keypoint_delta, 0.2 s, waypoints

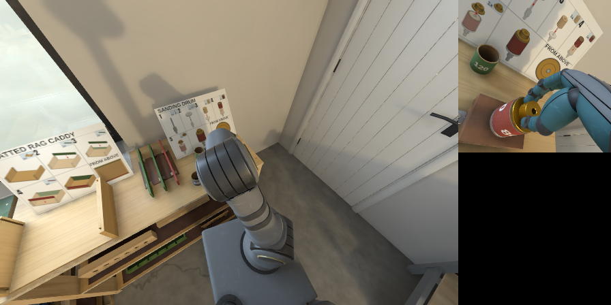R -40 586 503, 0 100 1, -16 -1 99, 20, tips 8 19 104, 21 48 104, 10 56 105. Base. Camera 726, 0 77 64, 100 0 0

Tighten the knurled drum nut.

R501500500496501515504501486t513536484i496488494m494478488 B500500500
